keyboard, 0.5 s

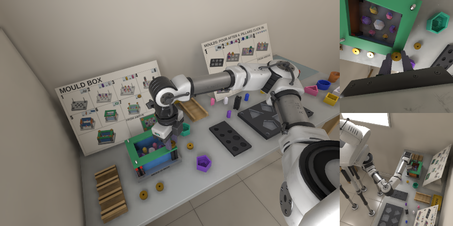R -48 489 378, 0 100 0, 56 0 83, 26. Base. Camera 597, -7 67 74, 99 11 0

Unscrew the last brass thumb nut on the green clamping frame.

> q20 z15
